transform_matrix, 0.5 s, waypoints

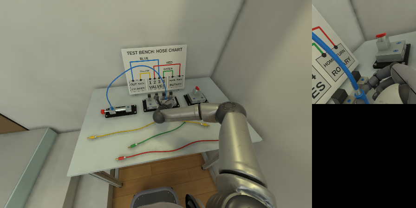R 622 -152 69, 92 14 -36, 12 -99 -6, 3, tips 13 27 90, 15 47 93, 6 38 53, -9 36 47. Base. Camera 129 -14 579, 66 -10 -75, -15 -99 0
matrix: 0.365 0.124 0.923 0.622 -0.007 -0.991 0.136 -0.152 0.931 -0.056 -0.361 0.069; gripper: 0.003; thumb: 0.013 0.027 0.090; index: 0.015 0.047 0.093; middle: 0.006 0.038 0.053; ring: -0.009 0.036 0.047
base: 0.000 0.000 0.000

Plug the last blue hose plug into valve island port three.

matrix: 0.363 0.123 0.924 0.622 -0.012 -0.991 0.136 -0.152 0.932 -0.060 -0.358 0.069; gripper: 0.000; thumb: 0.015 0.037 0.085; index: 0.017 0.036 0.086; middle: 0.006 0.038 0.054; ring: -0.009 0.036 0.048
